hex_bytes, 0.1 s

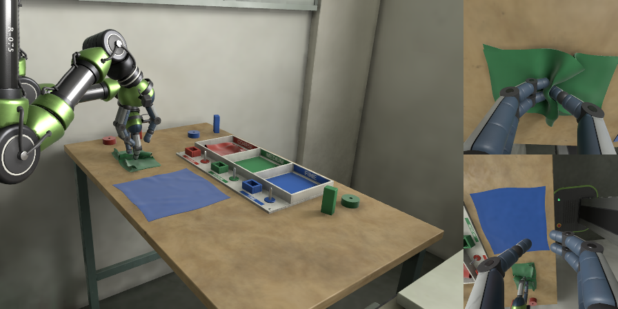R -226 326 952, 0 100 0, -81 0 -59, 28, tips 0 -23 145, 12 22 146, -12 22 147. L -322 498 1277, -1 100 2, 53 2 -85, 0, tips 0 18 142, 12 5 143, -12 4 143. Base. Camera 513, 1 35 93, 100 -4 0

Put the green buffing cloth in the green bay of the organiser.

800800800800800800C588008008008008008008008008008007FC79E800800800FFF800800800800800800800800800800800800
